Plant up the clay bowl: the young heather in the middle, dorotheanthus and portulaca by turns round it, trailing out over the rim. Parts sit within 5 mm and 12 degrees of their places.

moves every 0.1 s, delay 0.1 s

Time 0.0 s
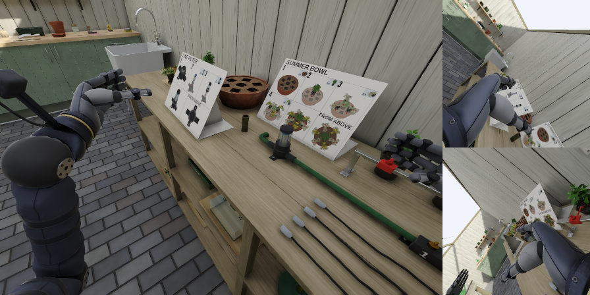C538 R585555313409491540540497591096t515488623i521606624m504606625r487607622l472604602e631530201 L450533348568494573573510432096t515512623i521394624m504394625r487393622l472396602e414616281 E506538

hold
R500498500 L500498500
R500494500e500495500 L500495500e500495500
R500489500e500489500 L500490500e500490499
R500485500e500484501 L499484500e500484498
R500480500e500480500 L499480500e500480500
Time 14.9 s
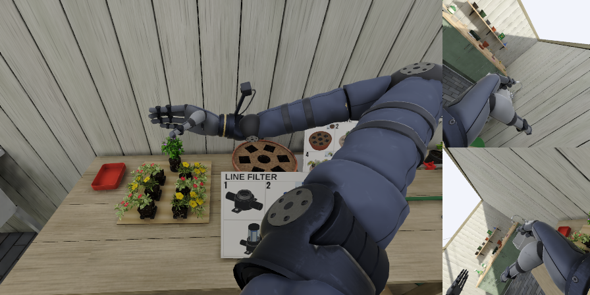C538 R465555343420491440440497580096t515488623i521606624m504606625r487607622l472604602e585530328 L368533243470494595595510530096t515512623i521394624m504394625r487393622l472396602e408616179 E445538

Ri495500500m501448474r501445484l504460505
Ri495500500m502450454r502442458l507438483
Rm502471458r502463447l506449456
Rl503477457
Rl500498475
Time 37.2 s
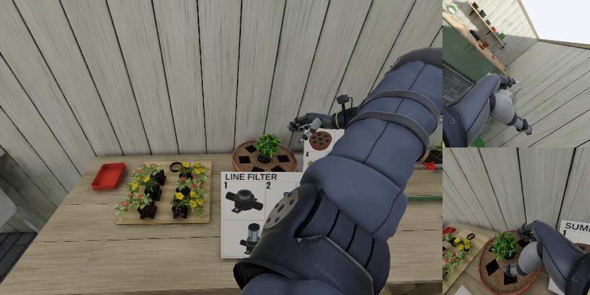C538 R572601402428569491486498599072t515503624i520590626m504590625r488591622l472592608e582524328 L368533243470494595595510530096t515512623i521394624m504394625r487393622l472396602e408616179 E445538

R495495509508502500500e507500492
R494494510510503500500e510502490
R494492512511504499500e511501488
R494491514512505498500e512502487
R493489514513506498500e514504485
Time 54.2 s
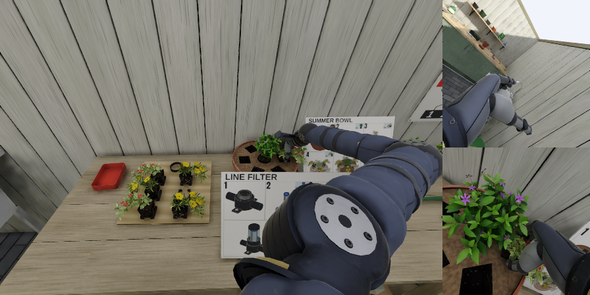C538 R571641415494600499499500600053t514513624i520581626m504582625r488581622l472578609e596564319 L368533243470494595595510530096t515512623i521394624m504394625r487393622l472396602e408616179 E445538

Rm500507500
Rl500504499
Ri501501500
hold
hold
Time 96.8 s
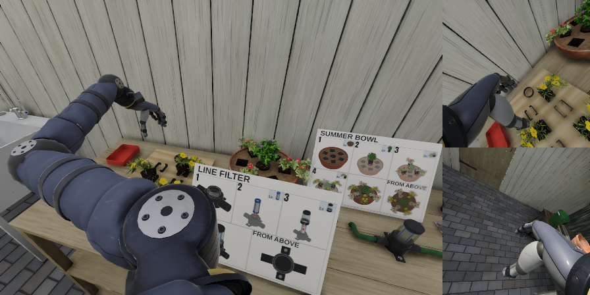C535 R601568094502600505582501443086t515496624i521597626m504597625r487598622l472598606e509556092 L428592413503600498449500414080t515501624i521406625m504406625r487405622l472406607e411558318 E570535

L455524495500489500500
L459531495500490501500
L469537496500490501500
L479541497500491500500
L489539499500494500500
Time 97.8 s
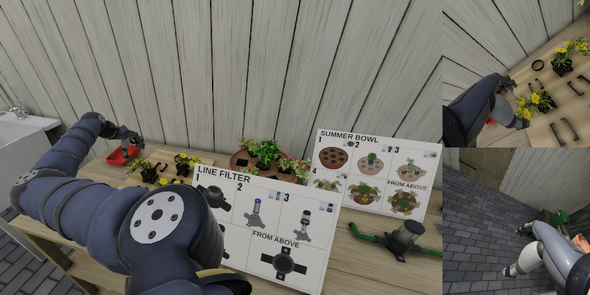C535 R601568094502600505582501443086t515496624i521597626m504597625r487598622l472598606e509556092 L405620410504600499472500404080t515501624i521406625m504406625r487405622l472406607e410571311 E570535

hold
L513511496500502501500
L525523493500504501500
L525529493
L518531495500501500500
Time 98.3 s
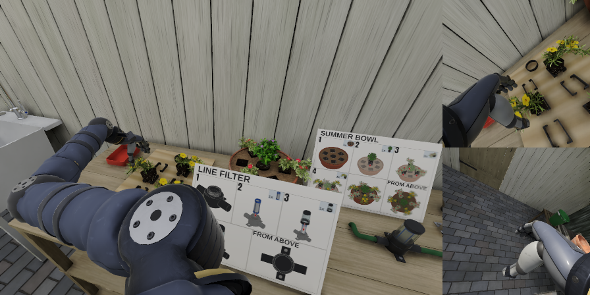C535 R601568094502600505582501443086t515496624i521597626m504597625r487598622l472598606e509556092 L411626408503600499468500405080t515501624i521406625m504406625r487405622l472406607e409573309 E570535

L510530497
L505527498t500499500i500501500r500503500l500501500
L502521499t500494501i500503501m500501500
L501515499t500498500i500502500m500502500
L500508500t500494501i500503501
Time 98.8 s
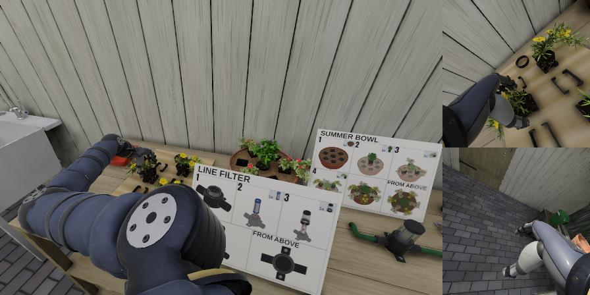C535 R601568094502600505582501443086t515496624i521597626m504597625r487598622l472598606e509556092 L416640407503600499468500405076t515498625i521408626m504406625r487407622l473410609e411581307 E570535

L500503500t500488500i500506500m500503500
Lt500484500i500508500m500504500
Lr500505500l499500500
Lt500490499i500507500m500505500r500507500l499503500
Lt501488498i500511499m500508499r500511500l499507500
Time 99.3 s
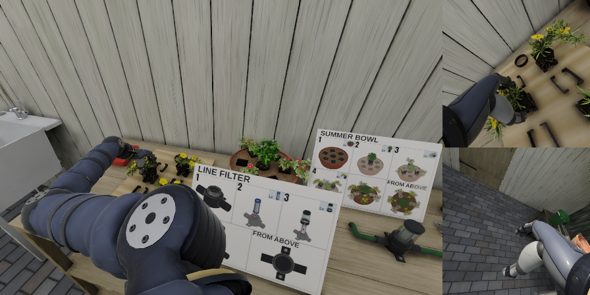C535 R601568094502600505582501443086t515496624i521597626m504597625r487598622l472598606e509556092 L416642407503600499468500405058t515486625i521414626m504411625r487409622l473411609e412582307 E570535

Lt501488498i500512499m500508499r500509500l499506499
Lt501488498i500513499m500507499r500508500l500506499
hold
Lt500488499
L500498500r500503499
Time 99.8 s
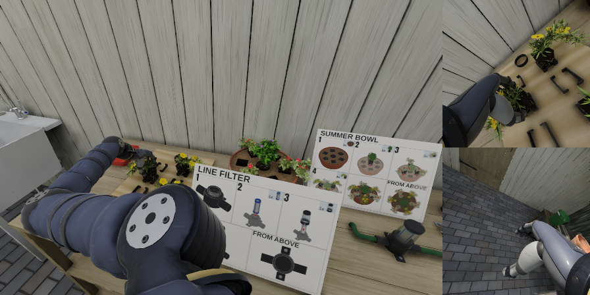C535 R601568094502600505582501443086t515496624i521597626m504597625r487598622l472598606e509556092 L416642407503600499468500405049t516482624i521418625m504418625r487421622l473421609e412582307 E570535

L500493500500501499500
L500487500
L500478500
L500470499
L500463499
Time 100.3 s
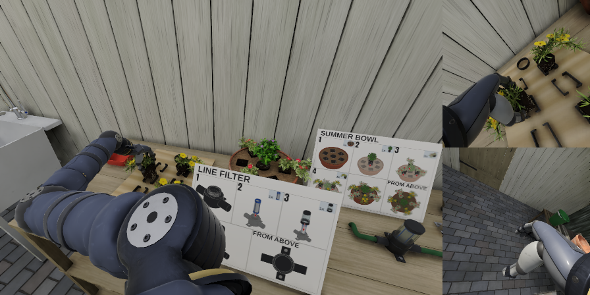C535 R601568094502600505582501443086t515496624i521597626m504597625r487598622l472598606e509556092 L416636406504600499467500405050t515483624i521418625m504418625r487422621l473421609e411579307 E570535

L500460500
L500460500
L500463500
L500477500e498485500
hold
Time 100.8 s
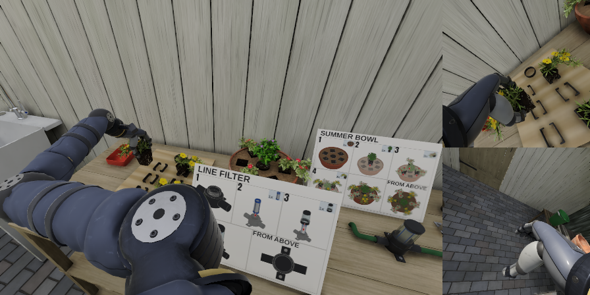C535 R601568094502600505582501443086t515496624i521597626m504597625r487598622l472598606e509556092 L415614406504600499467500405050t515483624i521418625m504418625r487422621l473421609e408569306 E570535

hold
hold
L506487500
L515475500500500499500
L529475500
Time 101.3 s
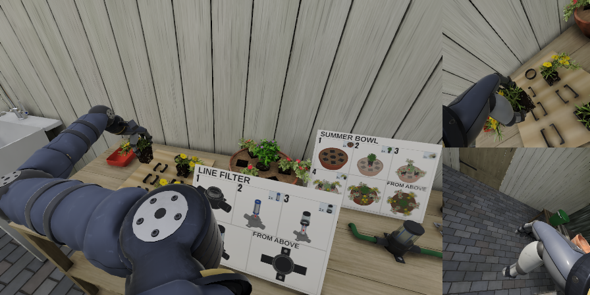C535 R601569094502600505582501443086t515496624i521597626m504597625r487598622l472598606e509556092 L417611406504600499467500405050t515483624i521418625m504418625r487422621l473421609e408567306 E570535

L542482501499500499500
L549489502499500499500
L551495502499500498500
L551498502
L551497502500500498500
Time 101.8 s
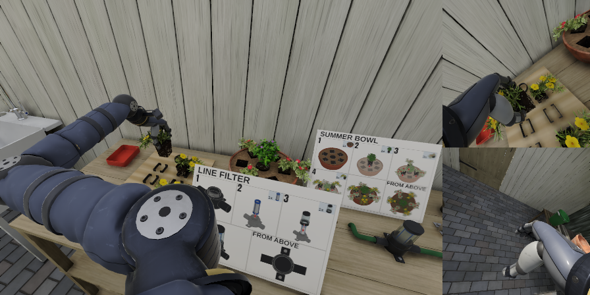C535 R601569094502600505582501443086t515496624i521597626m504597625r487598622l472598606e508556092 L441604407506600498468500405050t515483624i521418625m504418625r487422621l473421609e408561309 E570535

L551498501500500498500
L551498501500500498500
L551498501e510497520
L551499502499500499500t502487499i499510500r501502500
L551499502499500498500
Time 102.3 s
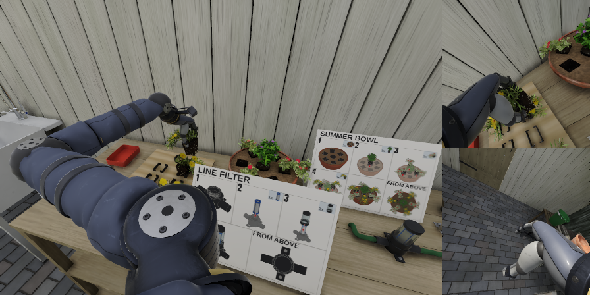C535 R601568094502600505582501443086t515496624i521597626m504597625r487598622l472598606e509556092 L469603408509600497468500405050t515483624i521418625m504418625r487422621l473421609e412557318 E570535

L551498502
L550498501500500498500
L551498501e521500527
L551499501500500499500e524501528
L551501502500500498500t500487498i499511499e526500528
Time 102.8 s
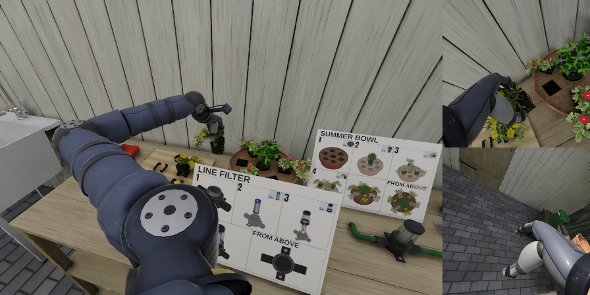C535 R601568094502600505582501443086t515496624i521597626m504597625r487598622l472598606e509556092 L494602409512599496468500405050t516483624i521418625m504418625r488422622l473421609e422555333 E570535

L547507502e527499526
L542513501500500499500e526500523
L530519500500500499500e519500517
L517521500e512500510
L506515500e505500505
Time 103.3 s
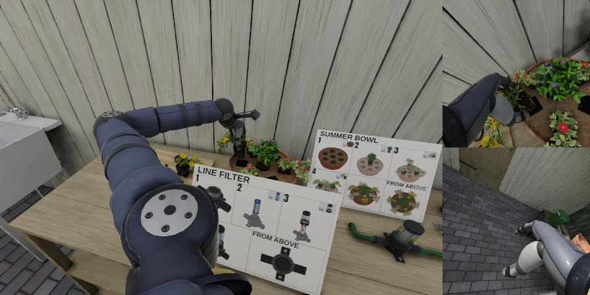C535 R601569094502600505582501443086t515496624i521597626m504597625r487598622l472598606e508556092 L518609410514599496468500405049t516482623i520419625m504418625r488422622l473421609e435555345 E570535

Le501500502
hold
Lt499488499
L500501500
L501508500
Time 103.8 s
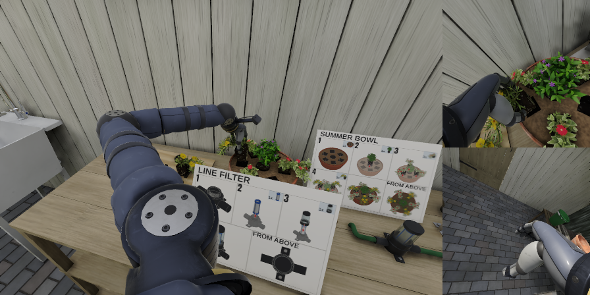C535 R601569094502600505582501443086t515496624i521597626m504597625r487598622l472598606e508556092 L520612410514599496468501405049t515482624i520419625m504418625r488422622l473421609e436555346 E570535

L501515501
L502518501
L502518500500500501500
L503518499501500503500
L504519498501500505500
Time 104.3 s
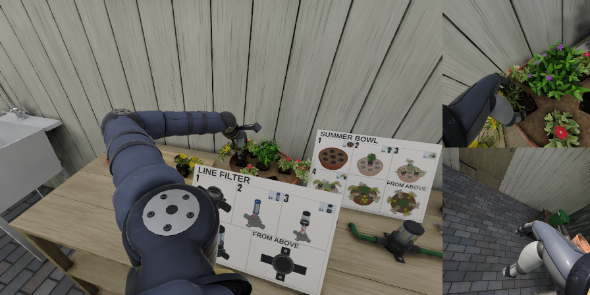C535 R601569094502600505582501443086t515496624i521597626m504597625r487598622l472598606e508556092 L520619410513599496468501405049t515483624i520419625m504418625r488422622l473421609e438555348 E570535

L504518499501500505500
L503517499502500505500
L503513499502500505500
L502508499
L500504500500500502500
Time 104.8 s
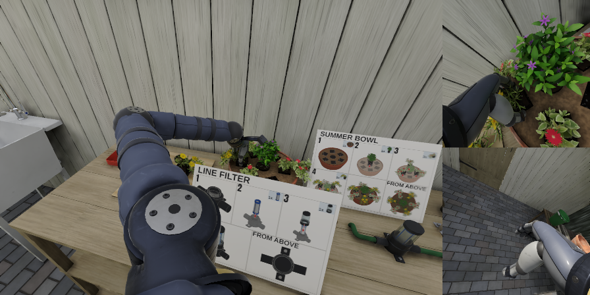C535 R601569094502600505582501443086t515496624i521597626m504597625r487598622l472598606e508556092 L522629410504600499468500405049t515483624i520419625m504418625r488422622l473421609e444555351 E570535

L500501500500500501500
Lt501488499i500509500r499502499
hold
Lt501491500i500507500m501503500
Lt500497500i500503500m500501500r501501500
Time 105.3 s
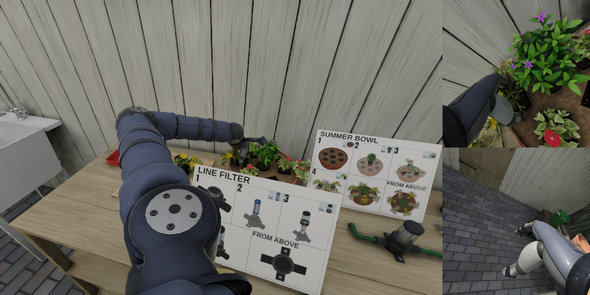C535 R601569094502600505582501443086t515496624i521597626m504597625r487598622l472598606e508556092 L522630410503600499468499405049t515483624i521418625m504418625r487422621l473421609e445555352 E570535

Lt500501500i499500500m500499500r501499501l500499500
Lt500501500i500498500m500498500r501497501l500497500
Lt500502500i500497500m500497500r500496500l500496500
Lt500503500i500496500m500496500r500495500l500496500
Lt500512500i500491500m500490500r500489500l500492499
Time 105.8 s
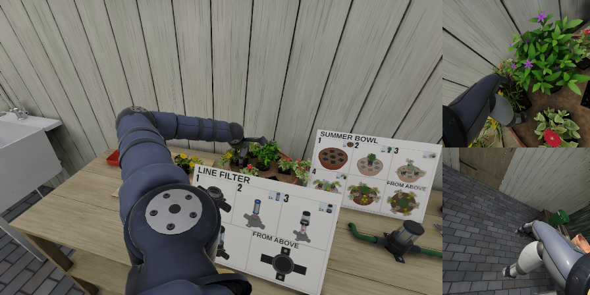C535 R601569094502600505582501443086t515496624i521597626m504597625r487598622l472598606e508556092 L522630410503600499468499405057t515487624i521415625m504416625r488418622l473417609e445555352 E570535

Lt500514500i500492500l500493499
Lt500510500i500497500
Lt500502500m500501500
hold
Ll500499500
hold
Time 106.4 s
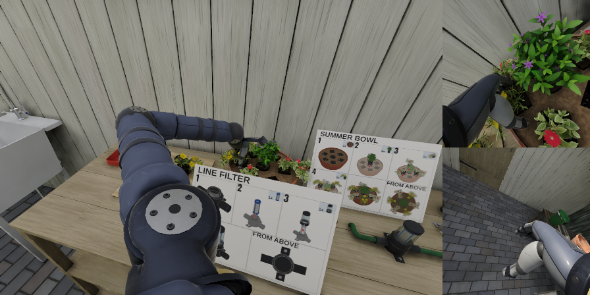C535 R601569094502600505582501443086t515496624i521597626m504597625r487598622l472598606e508556092 L522630410503600499468500405076t515499624i521408625m504408625r488408622l473410608e445555352 E570535

Ll500499500
Ll499498499
Lt500502500i500498500m500497500r499497500l499496499
L499494500t500505500i500495500m500494500r499494500l499494498
L499487500
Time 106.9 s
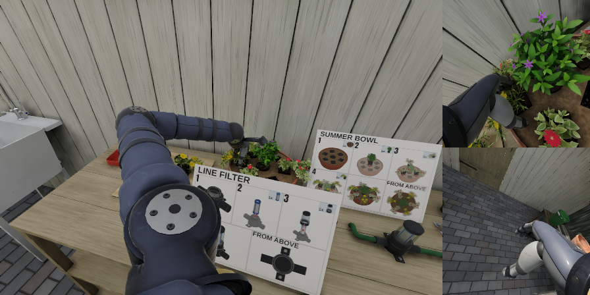C535 R601569094502600505582501443086t515496624i521597626m504597625r487598622l472598606e508556092 L522630410503600499468500405076t515499624i521408625m504408625r488408622l473408608e445555352 E570535

L499479500
L500471500l500498499e492502497
L499466500e492503495
L498463500e493502496
L499459500
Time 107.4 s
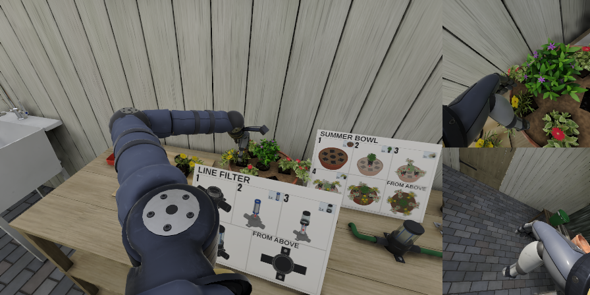C535 R601569094502600505582501443086t515496624i521597626m504597625r487598622l472598606e508556092 L521617410503600499468500405085t515503624i521403625m504403625r487403622l472403606e441555350 E570535

L500456500
L500455499
L500455499
L500455498
L499455498
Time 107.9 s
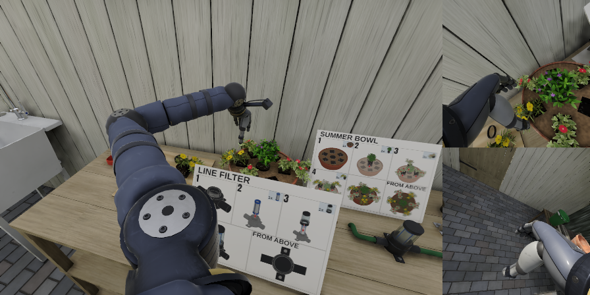C535 R601569094502600505582501443086t515496624i521597626m504597625r487598622l472598606e508556092 L521596410503600499468500405085t515503624i521403625m504403625r487403622l472403606e441555349 E570535

L499458496
L499462493e508502505
L497474487e503503501
L495487482e496502497
L496496486e496502496
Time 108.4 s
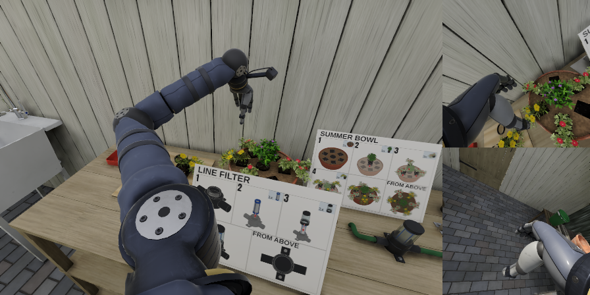C535 R601569094502600505582501443086t515496624i521597626m504597625r487598622l472598606e508556092 L520574407503600499468500405085t515503624i521403625m504403625r487403622l472403606e444555351 E570535

hold
hold
hold
hold
hold
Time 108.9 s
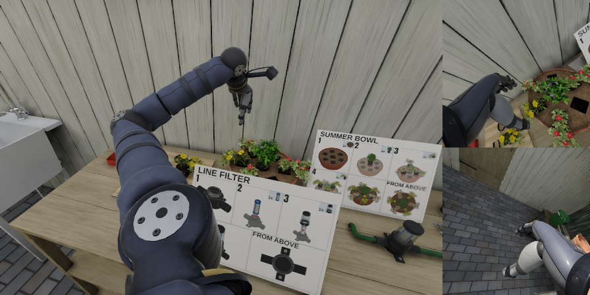C535 R601569094502600505582501443086t515496624i521597626m504597625r487598622l472598606e508556092 L519572403503600498468499405085t515503624i521403625m504403625r487403622l472403606e442556350 E570535

B499500504
B496500517
B492500536
R499499501 L497500501 B488499550
R499499501 B487499555
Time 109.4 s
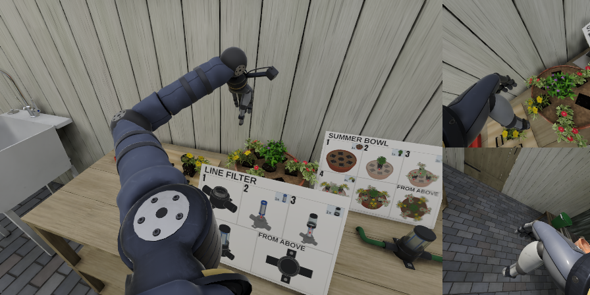C535 R601569094502600505582501443086t515496624i521597626m504597625r487598622l472598606e508556092 L519572403502600498468499405085t515503624i521403625m504403625r487403622l472403606e442556350 E570535

L497499500 B488499551
B491500538
L503500499 B495500520
R501501499 B499500507
L504500500 B500500507
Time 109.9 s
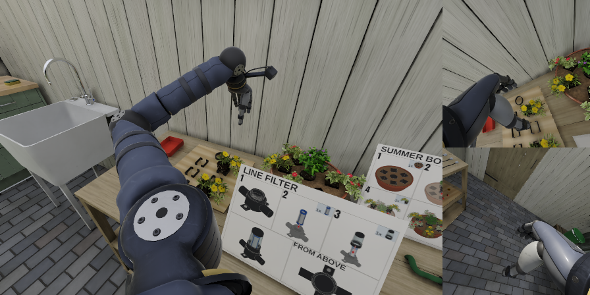C535 R602569094503600505582501443086t515496624i521597626m504597625r487598622l472598606e510556092 L519572403503600498468499405085t515503624i521403625m504403625r487403622l472403606e442556350 E570535

R500500500 L502500500 B501500514
B501500522
L497500500 B501500529
R501500501 B501500536
L499500500 B501500542
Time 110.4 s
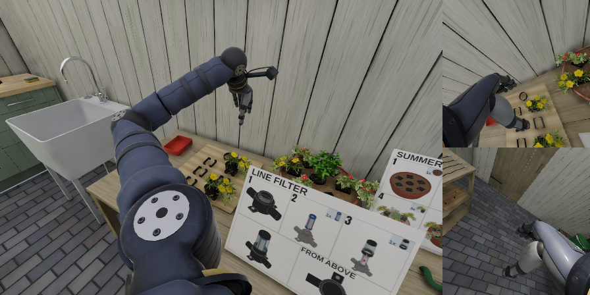C535 R601569094502600505582501443086t515496624i521597626m504597625r487598622l472598606e508556092 L519572403503600498468499405085t515503624i521403625m504403625r487403622l472403606e442556350 E570535

B501500548
B501500553
L499500501 B501500559
B502500564
R500500501 B502500568
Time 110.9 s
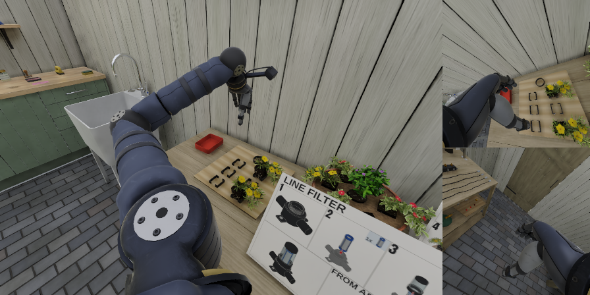C535 R602569094502600505582501443086t515496624i521597626m504597625r487598622l472598606e508556092 L519572403503600498468499405085t515503624i521403625m504403625r487403622l472403606e442556350 E570535

R501500501 L500500500 B502500572
B502500575
B502500578
B502500581
B502500583
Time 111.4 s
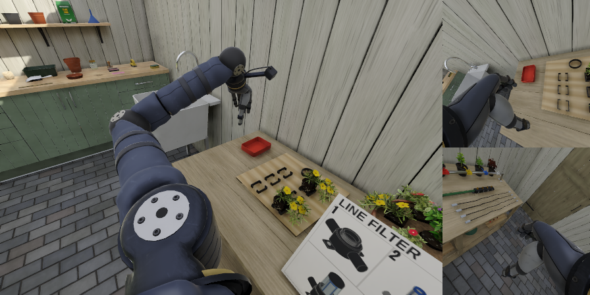C535 R602569094502600505582501443086t515496624i521597626m504597625r487598622l472598606e509556092 L519572403503600498468499405085t515503624i521403625m504403625r487403622l472403606e442556350 E570535

B502500584
B503500584
L499500500 B503500584
B502500584
B502500583
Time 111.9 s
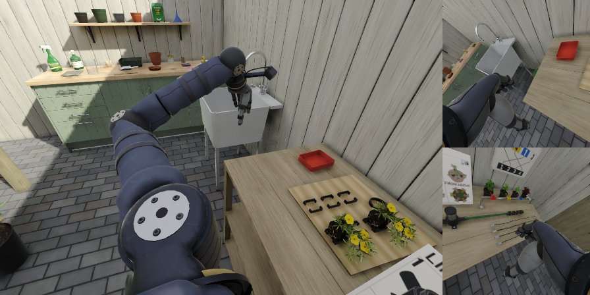C535 R602569094502600505582501443086t515496624i521597626m504597625r487598622l472598606e509556092 L519572403503600498468499405085t515503624i521403625m504403625r487403622l472403606e442556350 E570535

B502500581
B502500578
B502500576
B502500572
L501500500 B502500568
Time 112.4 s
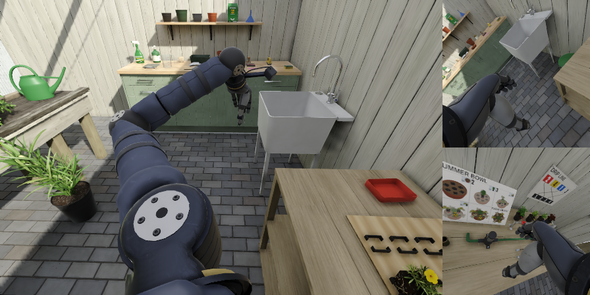C535 R602569094502600505582501443086t515496624i521597626m504597625r487598622l472598606e509556092 L518572403503600498468499405085t515503624i521403625m504403625r487403622l472403606e442556350 E570535

B502500563
B502500558
B502500553
B501500547
R499500499 L501500499 B501500541
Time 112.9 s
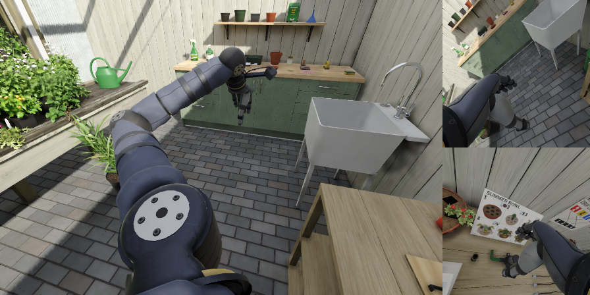C535 R602569094502600505582501443086t515496624i521597626m504597625r487598622l472598606e509556092 L519572403503600498468499405085t515503624i521403625m504403625r487403622l472403606e442556350 E570535

B501500534
B501500528
B501500521
R500500499 L501499500 B500500514
R499500499 L502499500 B500500507
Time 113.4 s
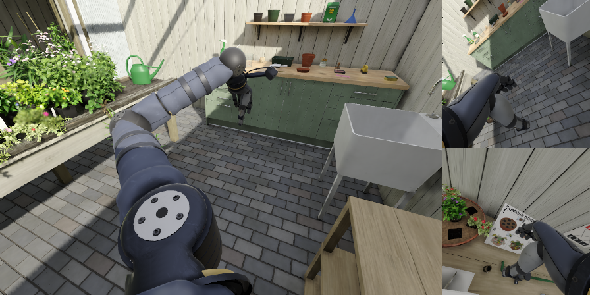C535 R601569094502600505582501443086t515496624i521597626m504597625r487598622l472598606e509556092 L519572403503600498468499405085t515503624i521403625m504403625r487403622l472403606e442556350 E570535

hold
hold
hold
E493500
L500500500 E475500
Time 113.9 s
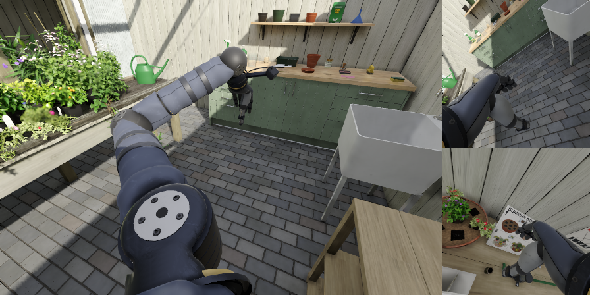C535 R601569094502600505582501443086t515496624i521597626m504597625r487598622l472598606e508556092 L519572403503600498468499405085t515503624i521403625m504403625r487403622l472403606e442556350 E570535

E449501
E419502
E391503
E367503
E349503
